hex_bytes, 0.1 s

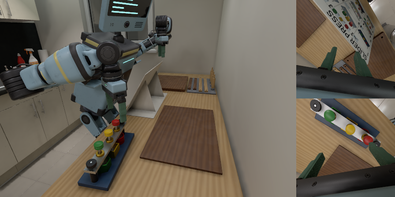R -123 266 510, 0 100 0, -54 0 84, 110. L 87 156 1120, 0 100 0, -34 0 94, 43. Base. Camera 478, -1 39 92, 100 3 0

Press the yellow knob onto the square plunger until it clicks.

done
